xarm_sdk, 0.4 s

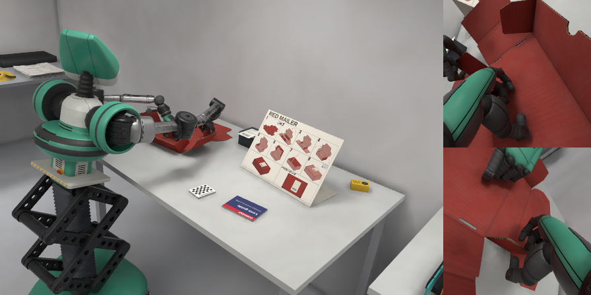R 718 -117 42, 25 -11 -96, 11 99 -9, 19, tips 17 23 106, 17 70 107, 6 44 74, -10 41 66, -21 39 60. L 598 36 -1, 1 0 -100, -8 100 0, 29, tips 16 -16 107, 16 -78 107, 6 -44 74, -10 -40 66, -21 -39 60. Base. Camera -775 -1327 858, 73 55 -42, 62 -78 6
right.set_servo_cartesian([718.1, -116.6, 41.6, -174.8, 15.3, 174.8])
right.set_gripper_position(165)
right.move_thumb(16.6, 23.4, 106.4)
right.move_index(16.8, 70.4, 107.4)
right.move_middle(6.2, 43.8, 74.2)
right.move_ring(-9.5, 40.6, 65.6)
right.move_little(-21.1, 38.8, 59.8)
left.set_servo_cartesian([598.4, 35.7, -0.9, 179.8, 0.4, -175.2])
left.set_gripper_position(261)
left.move_thumb(15.9, -16.2, 106.7)
left.move_index(16.0, -77.6, 107.3)
left.move_middle(6.3, -43.6, 74.1)
left.move_ring(-9.7, -40.5, 66.1)
left.move_little(-21.3, -38.8, 59.6)
base.move(0.0, 0.0, 0.0)

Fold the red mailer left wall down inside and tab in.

right.set_servo_cartesian([720.4, -116.1, 39.2, -174.8, 15.1, 174.8])
right.set_gripper_position(91)
right.move_thumb(17.6, 28.4, 106.4)
right.move_index(17.8, 63.0, 107.5)
right.move_middle(6.2, 43.7, 74.2)
right.move_ring(-9.6, 40.6, 65.1)
right.move_little(-20.9, 38.8, 59.9)
left.set_servo_cartesian([597.7, 38.4, -20.5, 178.2, -0.2, -175.3])
left.set_gripper_position(311)
left.move_thumb(16.5, -13.2, 105.7)
left.move_index(14.0, -85.8, 113.0)
left.move_middle(6.3, -43.6, 74.2)
left.move_little(-21.1, -38.8, 59.7)
